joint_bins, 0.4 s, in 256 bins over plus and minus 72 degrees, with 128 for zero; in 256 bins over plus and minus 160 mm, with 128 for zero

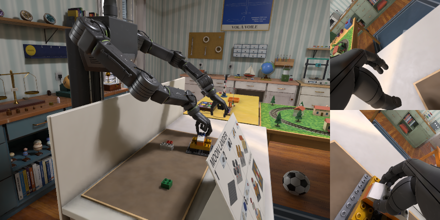R joints 52 2 -90 68 16 -67 84, 520 80 87, 0 1 -100, 100 -1 0, 26, tips 11 18 104, 20 56 105, 6 57 104, -8 35 48, -18 34 43. L joints 62 49 -90 90 35 -48 66, 577 250 150, 0 0 -100, -100 -5 0, 56, tips 13 -5 104, 20 -73 105, 5 -73 105, -9 -33 56, -18 -32 50. Torso joints 843. Base. Camera 644 -920 481, -30 91 -27, 95 32 3

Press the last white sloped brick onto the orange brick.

129 130 129 133 128 125 128 91 125 105 135 130 140 132 128 138 131 128 128 128 128 128 128 128 129 128 129 127 127 129 176 128 128 128 128 128 128 128 128 128 128 128 128 128 128 128 128 128 128 128
